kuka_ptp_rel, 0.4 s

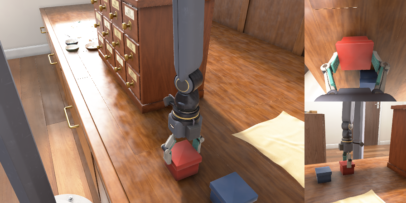R joints -22 102 -3 75 40 5 29, 449 117 56, 0 0 -100, 71 71 0, 77. Camera 539 -368 544, -29 79 -54, 94 34 0

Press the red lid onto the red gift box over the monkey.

PTP_REL {A1 -0.21, A2 0.78, A3 -0.23, A4 -1.04, A5 0.07, A6 0.33, A7 0.24}
GRIP(69.4)
